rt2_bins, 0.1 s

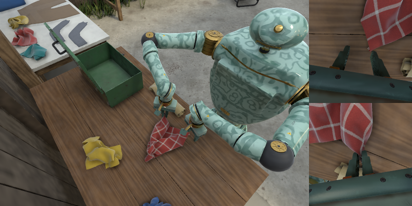R 439 -194 62, 0 1 -100, 59 -81 -1, 8. L 405 -17 54, -1 2 -100, -22 -98 -2, 50. Base. Camera 789 175 863, -36 -47 -81, -78 63 -2

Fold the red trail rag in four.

0 130 124 129 129 128 132 246 127 122 125 128 128 128 140 128 128 128
